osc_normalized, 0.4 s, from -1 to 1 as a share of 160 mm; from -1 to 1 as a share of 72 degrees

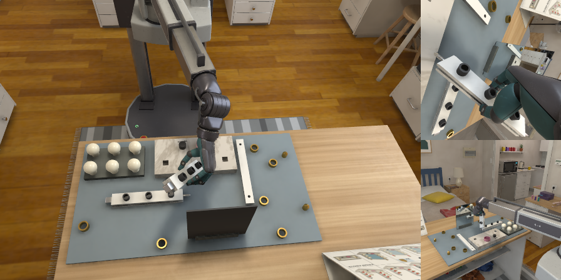R 810 121 178, 31 -75 -59, 66 61 -43, 33, tips 17 21 122, 20 69 123, 5 68 123, -12 68 119, -27 65 108. Base. Camera 1218 138 973, -56 6 -83, 4 100 5

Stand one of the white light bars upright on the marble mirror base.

[-0.209, 0.169, 0.103, -0.447, 0.101, 0.358, 0.61, -0.006, 0.002, 0.005, 0.000, 0.000, 0.000, 0.000, 0.000, 0.000, 0.000, 0.000, 0.000, 0.000, 0.000, 0.000, 0.000, 0.000, 0.000]
